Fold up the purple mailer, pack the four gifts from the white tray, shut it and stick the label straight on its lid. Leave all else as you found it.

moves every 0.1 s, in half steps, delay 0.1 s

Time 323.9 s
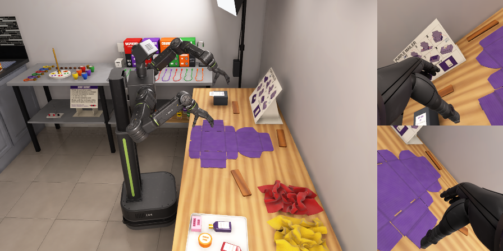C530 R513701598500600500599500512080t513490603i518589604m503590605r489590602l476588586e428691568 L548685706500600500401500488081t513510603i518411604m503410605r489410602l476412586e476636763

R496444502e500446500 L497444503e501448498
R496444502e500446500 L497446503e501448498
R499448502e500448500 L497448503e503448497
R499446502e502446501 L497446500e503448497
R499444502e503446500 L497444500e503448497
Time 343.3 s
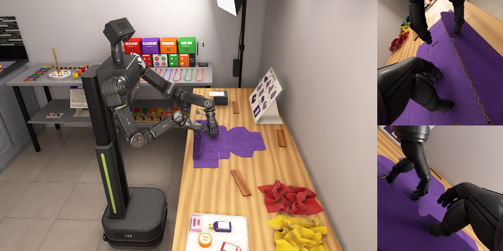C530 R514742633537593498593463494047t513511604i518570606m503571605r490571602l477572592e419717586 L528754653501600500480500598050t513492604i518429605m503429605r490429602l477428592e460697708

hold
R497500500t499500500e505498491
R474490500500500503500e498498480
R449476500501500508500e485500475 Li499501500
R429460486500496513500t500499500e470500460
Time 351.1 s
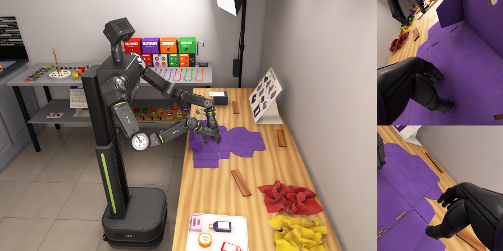C530 R529733598518598504597481517050t513508604i518571605m503570605r489571602l477573592e431702557 L528753653501600500480500598049t513492605i517430605m504430605r490429602l477428592e460697708

R618540456498492499500 Li500499500m499496501
R596550467501494498500
R573560477500496497500
R542572490 Lm499496501
R518572499498498499500
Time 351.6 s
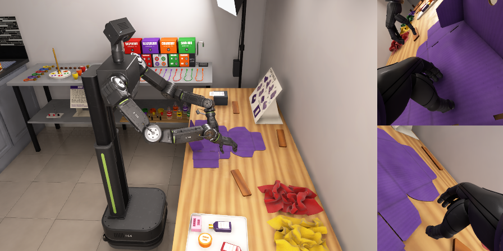C530 R549741591518598505596481522050t513508604i518571605m503570605r489571602l477573592e447695564 L528753653501600500480500598050t513492605i518429605m503430605r490429602l477428592e460697708

R505554504
hold
hold
hold
hold
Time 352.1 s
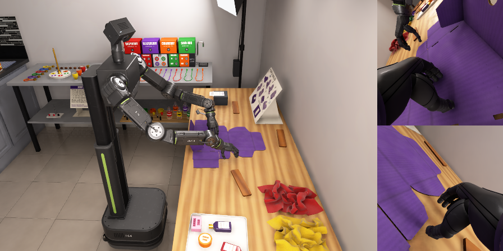C530 R552751590519598504596481523050t513508604i518571605m503570605r489571602l477573592e451695569 L528754653501600500480500598050t513492605i518429605m503429605r490429602l477428592e460697708

hold
R499510507
R500516513
R499516517 Lt502501500
R500508516
R499504514 Li500501500
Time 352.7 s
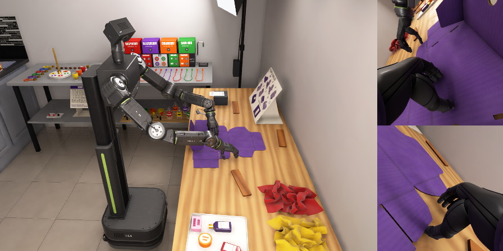C530 R552753592519598504595481523050t512507604i518571605m503570605r489571602l477573592e451695571 L528754653501600500480500598050t513492605i518429605m503429605r490429602l477428592e460697708

R500502513t502501501 Lt502502500
R498490512503500497500
R498476512505500494500
R498464512506500492500t505501501
R499458514508500493500t507502501
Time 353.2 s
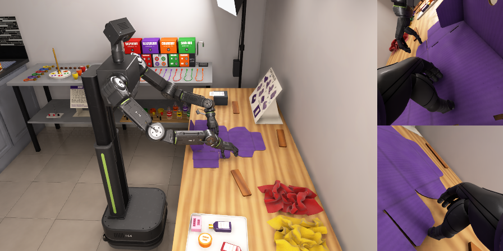C530 R552751594520598506595479523051t508507604i518571605m503570605r489571602l477573592e450696571 L528754653501600500480500598050t513493604i518430605m503430605r490429602l477428592e460697708

R499454520511498496500t508502501 Lt502501500
R500452528516498500500t509502500 Lm500495501
R502450545522496505500t511503500
R504450562528494507500t513504500 Lt502500500
R504464581531492507500t515504501
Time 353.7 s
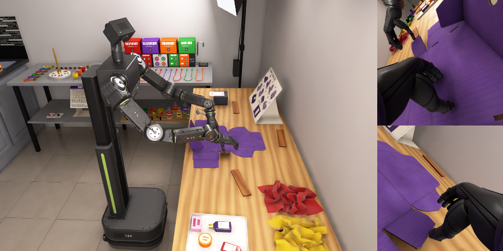C530 R552741598521597515594476522052t505506604i518571605m503570605r489571602l477573592e449696568 L528754653501600500480500598050t513493604i518430605m503430605r490429602l477428592e460697708

R504482593531494507500t518505501e520496532 Li500499500
R503510598526496506500t520506501 Lm500494502
R502540599517498504500t522506501 Lt501498501m500494502
R504564583504502498500t511502500 Li501499501
R504554568492504494500t505499500
